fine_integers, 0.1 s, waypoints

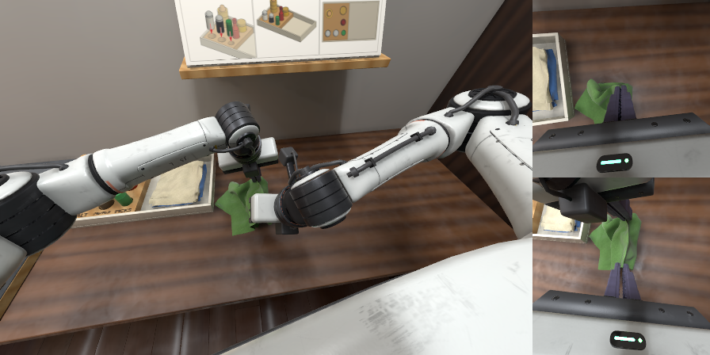R 379 -101 877, 47 14 -87, -17 -95 -24, 7. L 511 -119 878, 32 -19 -93, -17 -98 14, 2. Base. Head -19 49. Camera 144 -25 1306, 62 -21 -75, -32 -95 0
37890,-10135,87746,-28423,3379,-6878,681,51077,-11876,87770,29227,-2228,5112,244,0,0,0,-3285,8498

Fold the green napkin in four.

37801,-11648,86281,-28130,3545,-7844,469,50941,-13422,86301,29506,-2317,5694,188,-4,-4,-1,-3265,8497
